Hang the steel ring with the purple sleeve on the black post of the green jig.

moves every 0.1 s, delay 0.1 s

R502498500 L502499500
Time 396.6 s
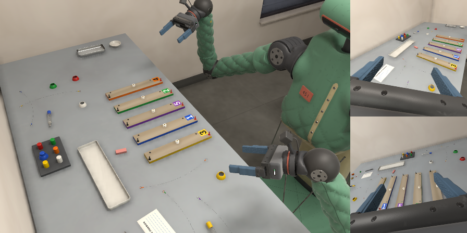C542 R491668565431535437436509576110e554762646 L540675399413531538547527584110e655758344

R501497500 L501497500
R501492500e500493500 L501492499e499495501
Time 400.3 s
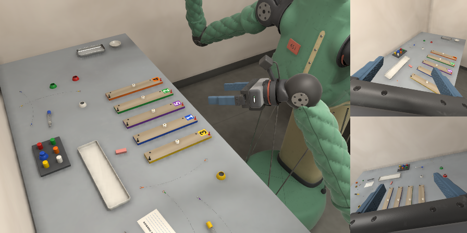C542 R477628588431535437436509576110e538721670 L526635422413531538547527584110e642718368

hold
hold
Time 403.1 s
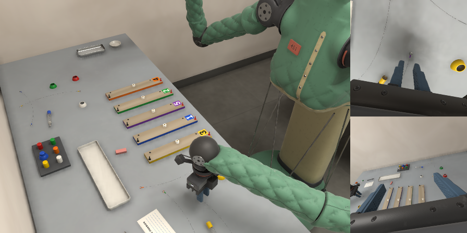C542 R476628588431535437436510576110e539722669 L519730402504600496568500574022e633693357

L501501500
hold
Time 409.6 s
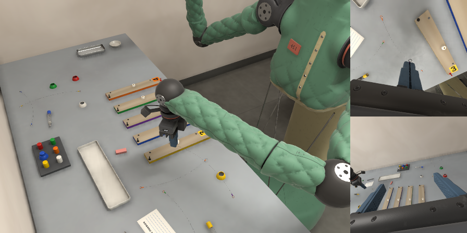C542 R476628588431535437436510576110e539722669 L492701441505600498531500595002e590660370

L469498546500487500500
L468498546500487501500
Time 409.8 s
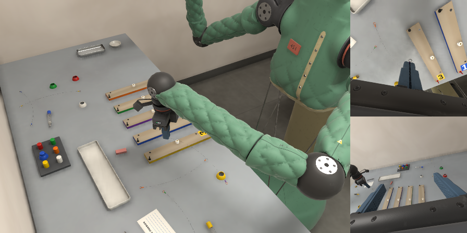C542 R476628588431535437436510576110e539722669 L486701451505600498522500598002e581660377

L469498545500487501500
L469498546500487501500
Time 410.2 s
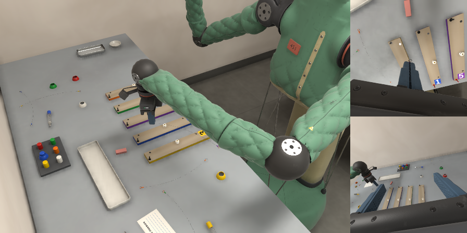C542 R476628588431535437436510576110e539722670 L472701470505600499504500600002e566660393

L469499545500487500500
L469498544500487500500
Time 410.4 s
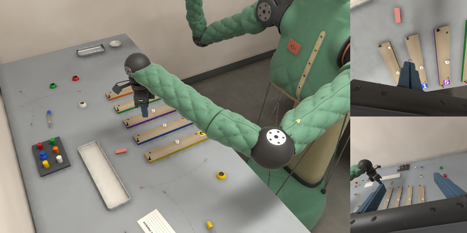C542 R476628588431535437436510576110e539722670 L466701479505600500494500600002e559659402

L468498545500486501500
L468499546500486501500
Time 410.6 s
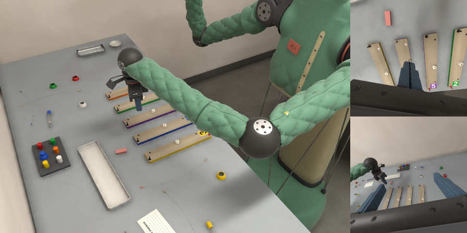C542 R476628588431535437436510576110e539722670 L459701488506600500485500599002e553659412

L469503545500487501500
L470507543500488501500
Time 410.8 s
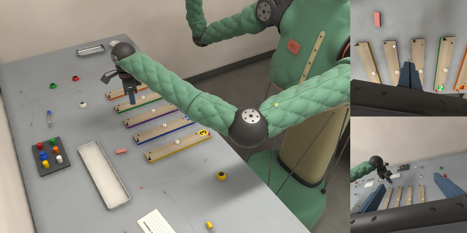C542 R476628588431535437436510576110e539722670 L452701498506600501475500597002e547658423

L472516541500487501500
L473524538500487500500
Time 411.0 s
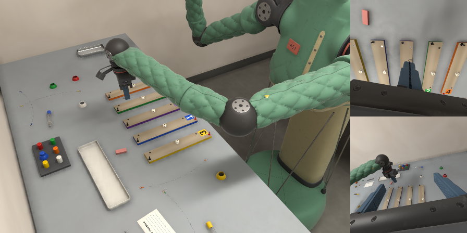C542 R476628588431535437436510576110e539722670 L446703507505600501467501594002e543658433

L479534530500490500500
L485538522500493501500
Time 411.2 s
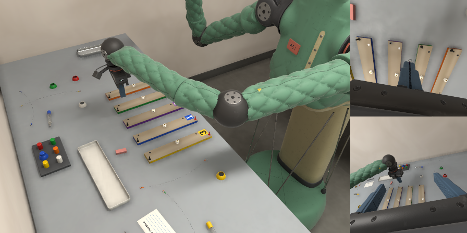C542 R476628588431535437436510576110e539721670 L440709515506600502458501591002e541661443

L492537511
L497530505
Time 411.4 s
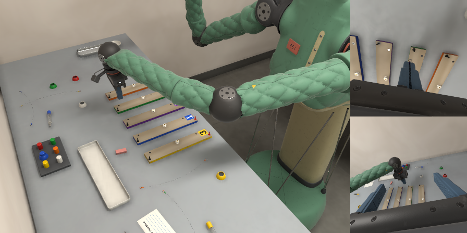C542 R476628588431535437436510576110e539721670 L437717519506600502454501589002e540664447

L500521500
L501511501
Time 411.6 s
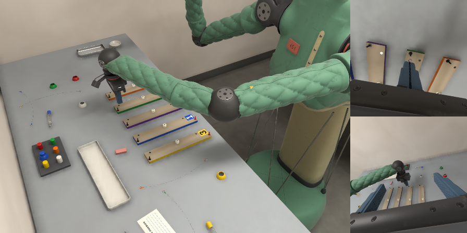C542 R476628588431535437436510576110e539721670 L436723519505600502454501589002e540667448

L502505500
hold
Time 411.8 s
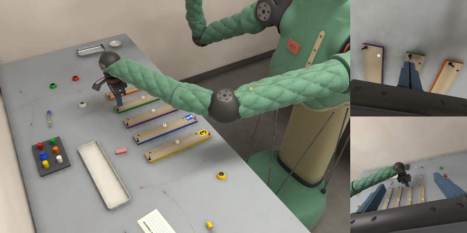C542 R476628588431535437436509576110e539721670 L436726520505600502454500589002e540668448

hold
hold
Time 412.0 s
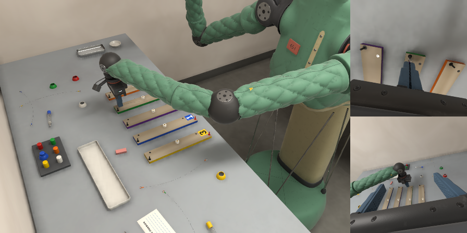C542 R476628588431535437436510576110e539721670 L436726520505600502454500589002e540668448

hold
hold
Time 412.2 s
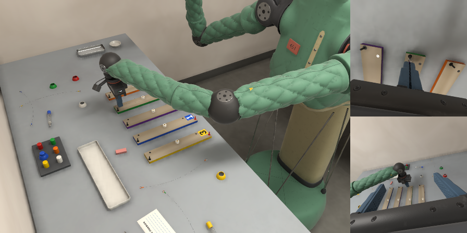C542 R476628588431535437436510576110e539721670 L436726520505600502454500589002e540668448

hold
L502498499
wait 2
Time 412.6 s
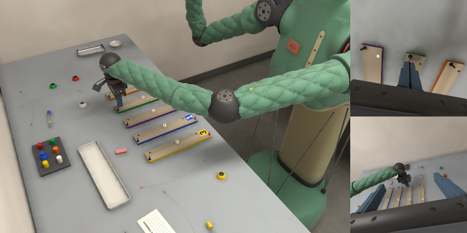C542 R476628588431535437436510576110e539721670 L437726519505600502454500589002e540668448

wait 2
L503500500
L503501500
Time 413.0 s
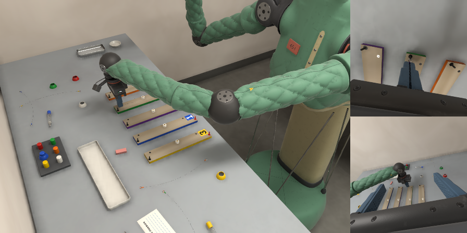C542 R476628588431535437436510576110e539721670 L437726519505600502454500589002e540668448

L502502500
L501501500
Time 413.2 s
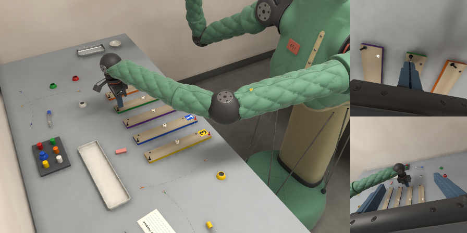C542 R476628588431535437436510576110e539721670 L437727519505600502454500589002e540668448

L502501500
L502501500
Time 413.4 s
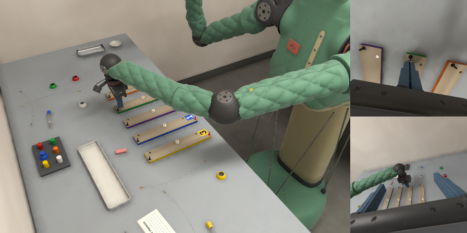C542 R476628588431535437436510576110e539721670 L437727519505600502454500589002e540669448

L502501500
L501501500
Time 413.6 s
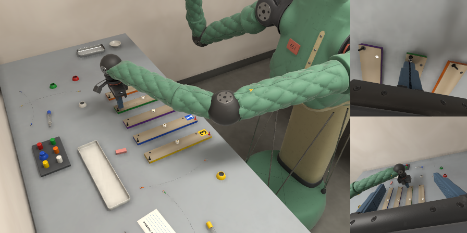C542 R476628588431535437436510576110e539721670 L437728520505600502454500589002e540669448

L501502500
L502503499
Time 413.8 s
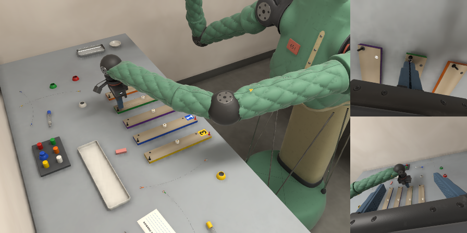C542 R476628588431535437436510576110e539721670 L437729520505600502454500589002e540669448

L502503499
L501503499
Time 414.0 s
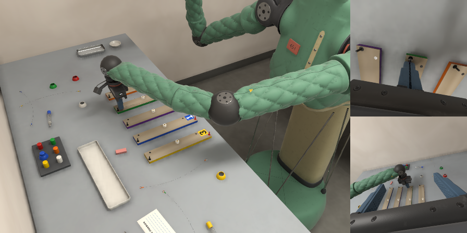C542 R476628588431535437436510576110e539721670 L437730520505600502455500589002e541670448

L502503500
L502502500
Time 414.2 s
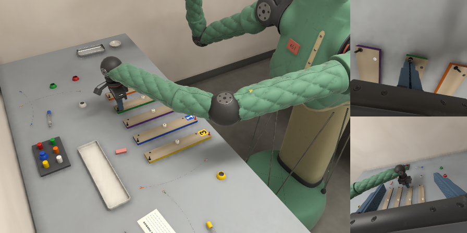C542 R476628588431535437436510576110e539721670 L437731520505600502455500589002e541670448

hold
hold
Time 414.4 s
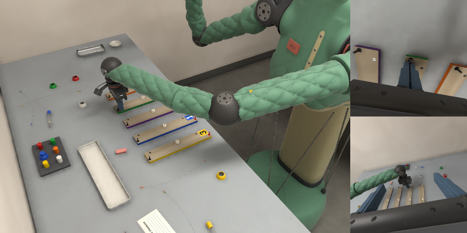C542 R476628588431535437436510576110e539721670 L437731520505600502454500589002e541670448

hold
L502498500500500500515
hold
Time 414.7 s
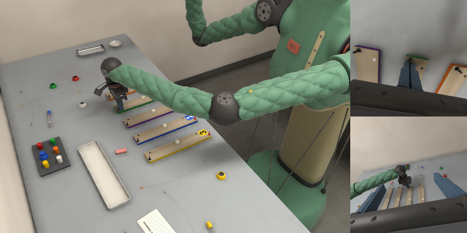C542 R476628588431535437436510576110e539721670 L437731520505600502454500589002e541670448

hold
hold
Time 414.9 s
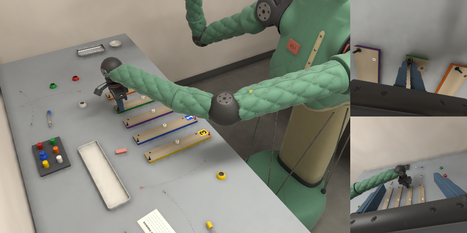C542 R476628588431535437436510576110e539721670 L437731520505600502454500589017e541670448

L501496499
L501493499
